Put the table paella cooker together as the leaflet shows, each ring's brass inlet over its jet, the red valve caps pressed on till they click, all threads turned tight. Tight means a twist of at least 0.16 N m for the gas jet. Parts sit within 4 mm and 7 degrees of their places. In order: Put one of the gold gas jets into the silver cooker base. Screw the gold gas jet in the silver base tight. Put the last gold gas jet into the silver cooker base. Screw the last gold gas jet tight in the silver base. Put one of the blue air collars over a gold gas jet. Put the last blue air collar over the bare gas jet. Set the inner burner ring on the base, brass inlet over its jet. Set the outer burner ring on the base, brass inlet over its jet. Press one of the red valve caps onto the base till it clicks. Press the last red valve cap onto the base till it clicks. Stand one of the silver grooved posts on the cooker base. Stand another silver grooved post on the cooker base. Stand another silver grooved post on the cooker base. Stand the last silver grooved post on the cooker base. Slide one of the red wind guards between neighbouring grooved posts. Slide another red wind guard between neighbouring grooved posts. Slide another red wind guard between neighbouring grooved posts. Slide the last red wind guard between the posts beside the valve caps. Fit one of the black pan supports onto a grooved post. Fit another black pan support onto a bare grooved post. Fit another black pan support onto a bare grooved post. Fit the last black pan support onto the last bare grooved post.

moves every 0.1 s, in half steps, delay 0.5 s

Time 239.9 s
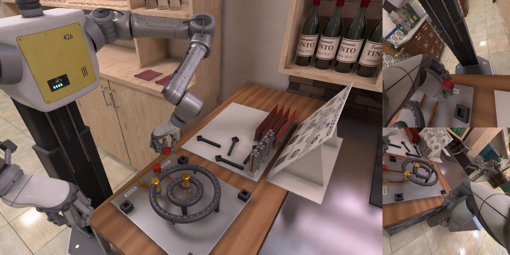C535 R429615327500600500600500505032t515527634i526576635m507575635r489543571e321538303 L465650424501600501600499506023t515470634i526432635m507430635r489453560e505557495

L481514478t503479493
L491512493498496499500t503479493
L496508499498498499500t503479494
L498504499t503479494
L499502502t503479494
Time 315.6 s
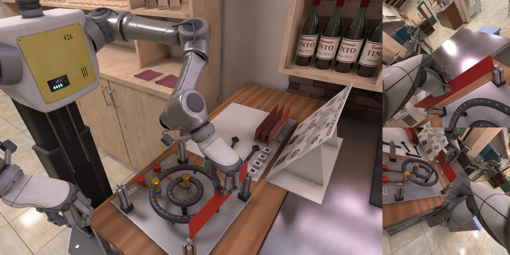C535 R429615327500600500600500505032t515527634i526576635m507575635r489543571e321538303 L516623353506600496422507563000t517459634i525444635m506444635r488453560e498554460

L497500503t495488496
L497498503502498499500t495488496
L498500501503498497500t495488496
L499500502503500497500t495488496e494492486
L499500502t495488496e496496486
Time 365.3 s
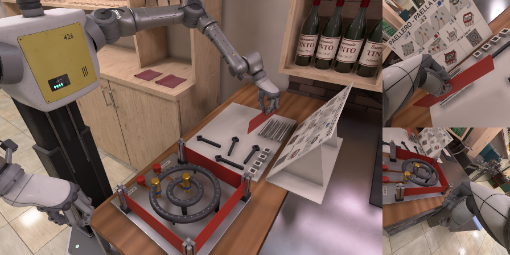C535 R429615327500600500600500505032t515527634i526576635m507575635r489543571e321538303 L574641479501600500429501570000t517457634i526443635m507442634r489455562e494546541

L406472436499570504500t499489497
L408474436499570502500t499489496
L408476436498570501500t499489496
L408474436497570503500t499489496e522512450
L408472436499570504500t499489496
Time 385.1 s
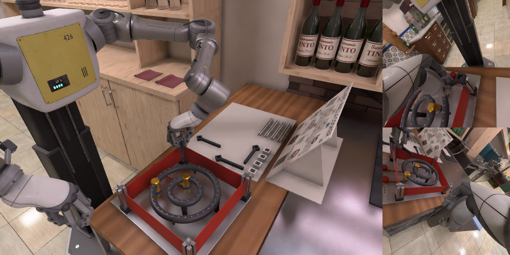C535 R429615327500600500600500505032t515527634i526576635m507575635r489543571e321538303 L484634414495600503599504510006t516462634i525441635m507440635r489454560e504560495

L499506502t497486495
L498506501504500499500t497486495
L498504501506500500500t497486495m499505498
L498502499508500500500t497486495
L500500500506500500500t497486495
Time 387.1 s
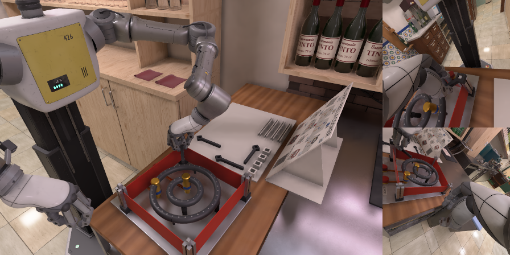C535 R429615327500600500600500505032t515527634i526576635m507575635r489543571e321538303 L484637414494599509599505511008t516464634i526440636m507440636r489454560e504562491

Lt500502500r500501506
Lt500499500r500501506
hold
L499488502r500501503
L499466502e502478499
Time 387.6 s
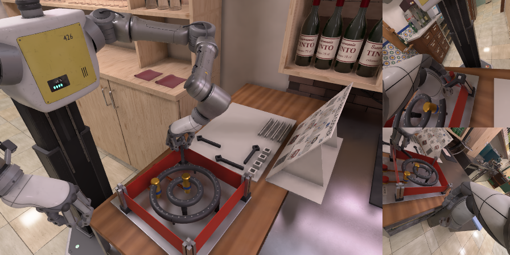C535 R429615327500600500600500505032t515527634i526576635m507575635r489543571e321538303 L484637414494599509599505511020t515469634i526433636m507432636r489455563e504562491

L517460507498490499500e504470516
L548472514496472499500
L581500523497454497500
L601526527495442496500
L609550527493438494500
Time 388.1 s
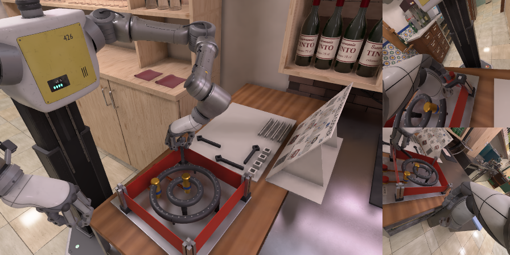C535 R429615327500600500600500505032t515527634i526576635m507575635r489543571e321538303 L484635414494599509599505511022t515469634i526431636m507430636r489456571e504562491

L607566526496438493500e495526540
L597572524496442493500
L590572521496448491500
L574564519498456491500
L556552516498466493500
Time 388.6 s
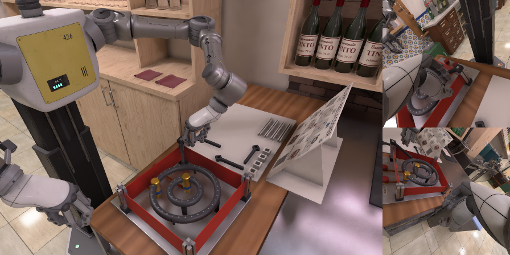C535 R429615327500600500600500505032t515527634i526576635m507575635r489543571e321538303 L501634418494600504590504543022t515469634i526431636m507430636r489457571e504558501

L535538510497478495500
L517526505
L506516502499496498500
L499508502
L498504501
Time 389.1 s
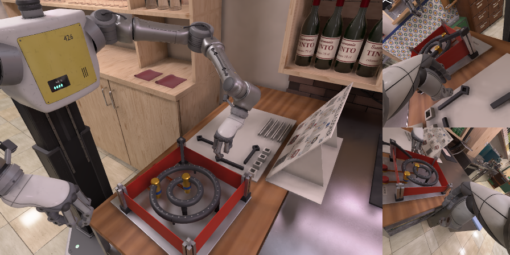C535 R429615327500600500600500505032t515527634i526576635m507575635r489543571e321538303 L524652423498600501562500578022t515469634i526431636m507430636r489457571e503566509

hold
L499500502
hold
hold
hold
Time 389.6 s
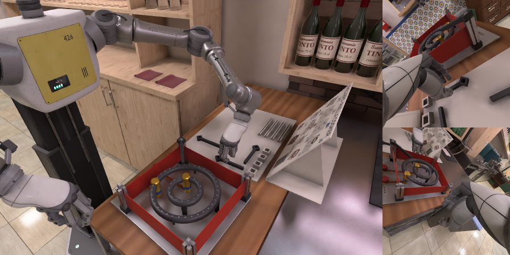C535 R429615327500600500600500505032t515527634i526576635m507575635r489543571e321538303 L528657423499600500556500583022t515469634i526431636m507430636r489457571e502570509

hold
L498514501
L499530502e497518480
L499534502
L499522502
L497514503
L497506503
hold
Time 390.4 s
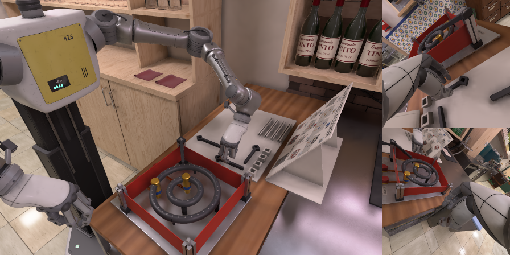C535 R429615327500600500600500505032t515527634i526576635m507575635r489543571e321538303 L528659423500600500556500583022t515469634i526431636m507430636r489457571e502571509

L498500501
hold
hold
Lt500498500i500503500m500502500
Lt501494500i500506500m500506500
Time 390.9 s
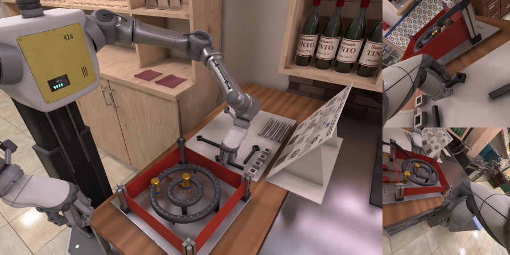C535 R429615327500600500600500505032t515527634i526576635m507575635r489543571e321538303 L528664423500600500556500583022t515469634i526431636m507430636r489457571e501574507

Li500506500
Lt501493500i500507500m500506500
Lt501493500i500506500m500506500
Lt501492499i500502499m500506499
Lt502491499m500504499
Lt501494498i500503499
Lt501488497i499506499m499504498r500500499
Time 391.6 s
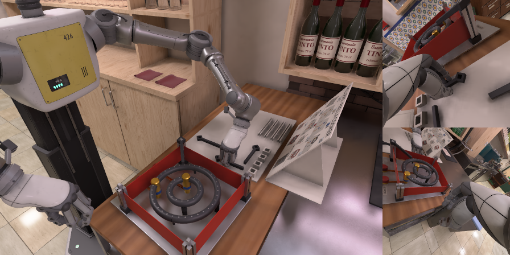C535 R429615327500600500600500505032t515527634i526576635m507575635r489543571e321538303 L528664424500600500556500583015t516467635i526436636m507435636r489457571e501574507

Lt502483495i498509498m499507497r500500497
Lt502480493i498509497m499509496
Lt502480493r500500497
Lt502480493i498509497r500500497
Lt502480493r500500497
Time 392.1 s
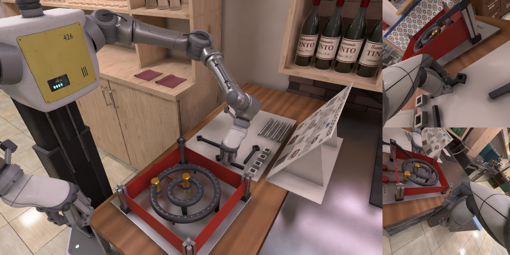C535 R429615327500600500600500505032t515527634i526576635m507575635r489543571e321538303 L528664423500600500556500583008t516463636i526439635m507440636r489457571e501574507

Lt502480493r500500497
Lt502480493r500499497
Lt502480493r500499497
Lt502480493r500499497
Lt502480493r500499498
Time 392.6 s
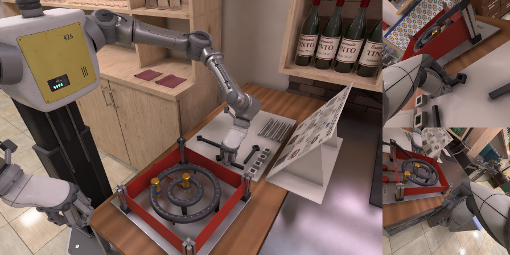C535 R429615327500600500600500505032t515527634i526576635m507575635r489543571e321538303 L528664423500600500556500583005t516462635i526441636m507441635r489456566e501574507

Lt502480493
Lt502480493r499498499
Lt501480493
L498498501t501480493
L498486501t501480493
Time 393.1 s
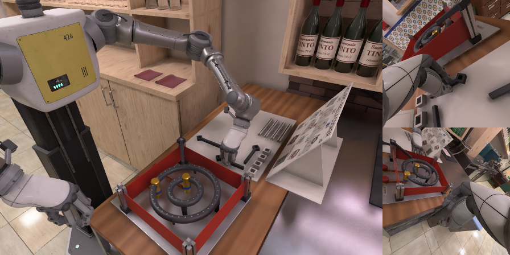C535 R429615327500600500600500505032t515527634i526576635m507575635r489543571e321538303 L528664423500600500556500583005t516462635i526441636m507441635r489455562e501574507

L498474501t501480493i498509496
L499470502t501481493i498510496
L499474504t501481493
L499482504t501481493
L498490501t501481494
L498494499t501481494
Lt501481494
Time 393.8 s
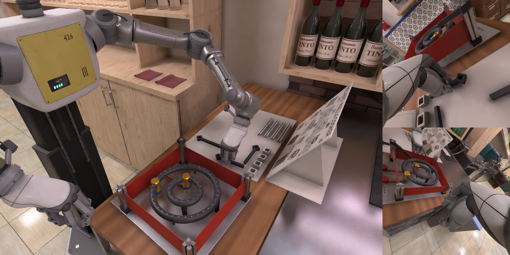C535 R429615327500600500600500505032t515527634i526576635m507575635r489543571e321538303 L528661423500600500556500583005t516462635i526441636m507441636r488453560e501573507

Lt501481494
Lt501481493
Lt501481493
Lt501481493
Lt501481494
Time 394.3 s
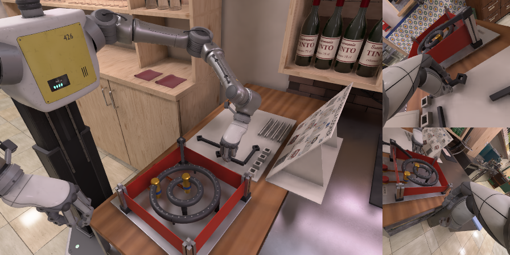C535 R429615327500600500600500505032t515527634i526576635m507575635r489543571e321538303 L528658423500600500556500583005t516462635i526442636m507441636r488453560e502571509

Lt501481494
L498494501t501481494m499507497
L496474501t501481494
L490452497500498500500t501481494e507466504
L469432483500492500500t500481494i497510496m500508496
L443424467500486500500t500481494
L422418453500482500500t500481494
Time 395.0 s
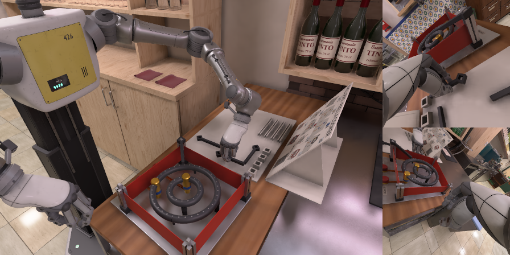C535 R429615327500600500600500505032t515527634i526576635m507575635r489543571e321538303 L528658423500600500556500583005t516462635i526442636m507441636r488453560e502571508

L411418446499478502500t500481494
L402426441499476502500t500481494e506440487
L399438438498474501500t500481494e505442474
L392456434497472503500t500481494e506466464
Re507504498 L386472432497472503500t500481494e505508460
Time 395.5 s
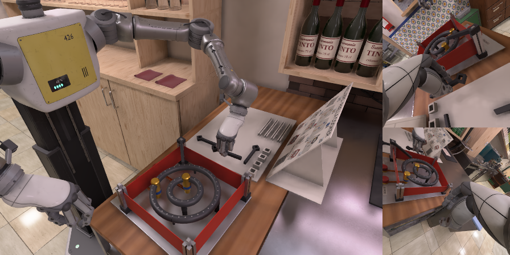C535 R429615327500600500600500505032t515527634i526576635m507575635r489543571e321538303 L522647419500600500552500586005t516462635i526441636m507441636r488453560e503561512

L385486430497472503500t500481494i498511496
L385492430498470501500t500481494m499507497
L383498429496468501500t500481494
L385498430496470501500t500481494
L389500431496470501500t500481494
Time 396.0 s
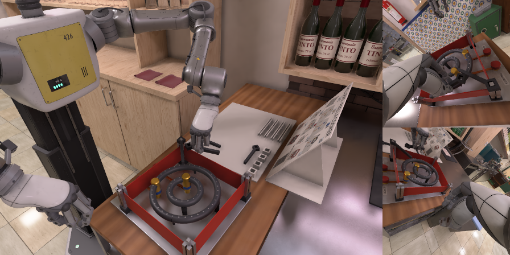C535 R429615327500600500600500505032t515527634i526576635m507575635r489543571e321538303 L498630404499600500532500595005t516462635i525441636m507441636r488453560e504547508

L400500436498472501500t500481494
L417502449498478501500t500481494e472556415
L438506464498484499500t500481494e475540433
L460508478498490499500t500481493e481530457
L478510490t500481493e488518476
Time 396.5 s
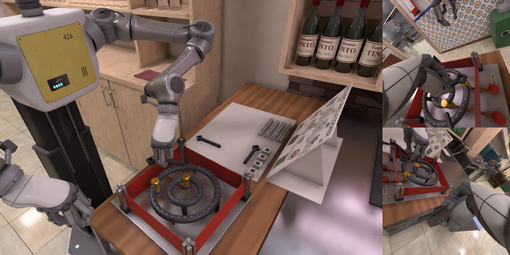C535 R429615327500600500600500505032t515527634i526576635m507575635r489543571e321538303 L469628385498600498507502600005t516462635i526442636m507441636r488453560e503565493

L492508498t500481494e494510490
L498506501t499482494
Lt499482494
L499498504500498500500t499481494
L499498504t499481494
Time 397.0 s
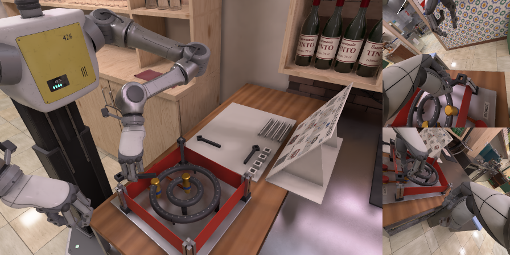C535 R429615326500600500600500505032t515527634i526576635m507575635r489543571e322538303 L450629372498600496490504599005t516462635i526442636m507441636r488453560e497579474

Lt499481494
Lt499481494
Lt499482494
Lt499482494
Lt499482494
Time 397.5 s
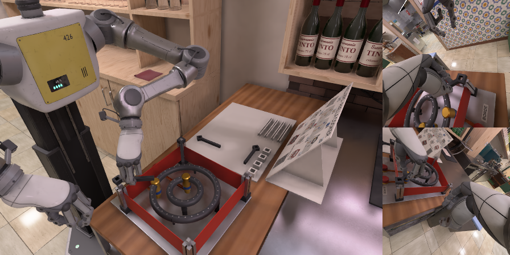C535 R429615327500600500600500505032t515527634i526576635m507575635r489543571e321538303 L449631371498600496489504599005t516462635i526442636m507441636r488453560e497580473

Lt499482494
L500500500501498498500t499482494
L502500501499496496500t499482494
L500500500t499482494
Lt499482494
L499500502t499482494
L499504504t499482494
L499506504t499482494
L499506504t499482494
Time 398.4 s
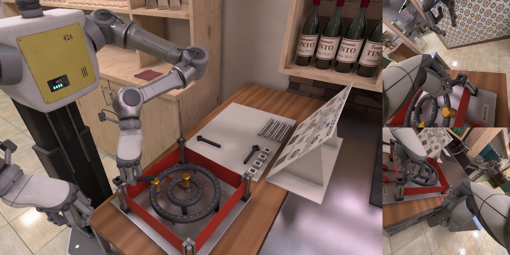C535 R429615327500600500600500505032t515527634i526576635m507575635r489543571e321538303 L449631371500600496487504599005t516463635i526442636m507441636r488453560e496581472

L499506502t499482494
L499506502t499482494i497511495
Lt499482494
Lt499482494
Lt499482494
